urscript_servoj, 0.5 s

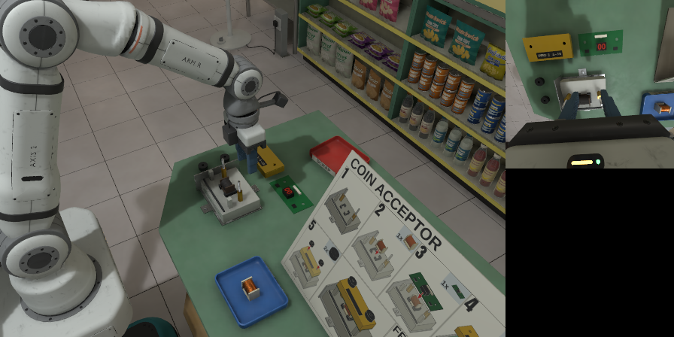R joints -3 16 113 0 51 4, 521 21 125, 1 0 -100, -2 -100 0, 41. Torso joints 422. Base. Camera 195 -640 807, 33 64 -69, 87 -49 -4
servoj([-0.0473, 0.2715, 1.9659, -0.0049, 0.8900, 0.0715])
rq_move(160)
set_torso([0.422])
set_base([0.000, 0.000, 0.0000])

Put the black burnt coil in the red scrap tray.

servoj([-0.1033, 0.2649, 2.1552, -0.0033, 0.7116, 0.1266])
